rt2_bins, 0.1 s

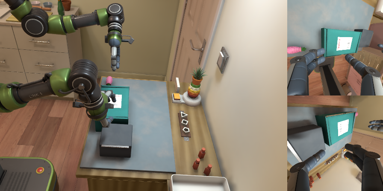R 620 -117 1048, 28 65 -70, -3 74 67, 50, tips 0 -34 145, 12 33 146, -12 33 146. L 621 154 1059, 2 -41 -91, -3 -91 41, 50, tips 0 34 145, 12 -33 146, -12 -33 146. Base. Camera 664 -732 1624, 9 77 -63, 100 -4 8

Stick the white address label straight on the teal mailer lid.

0 128 128 128 128 128 128 153 128 128 128 128 128 128 128 128 128 128 128 128 128 128 128 153 128 128 128 128 128 128 128 128 128 128 128 128
